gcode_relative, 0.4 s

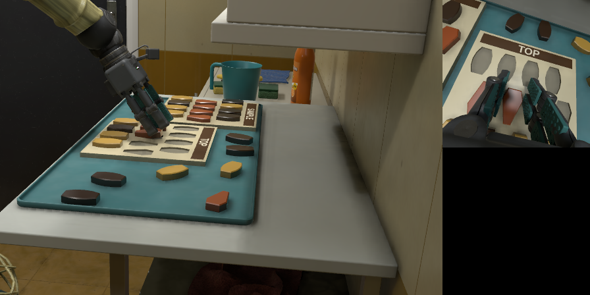R 720 -41 51, 57 8 -82, 13 -99 0, 34. Camera 1108 -1146 390, -20 93 -32, 97 23 5

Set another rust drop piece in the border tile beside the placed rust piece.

G91 G1 X3.4 Y0.9 Z-6.6 A-0.8 B5.2 C0.0 S24.7
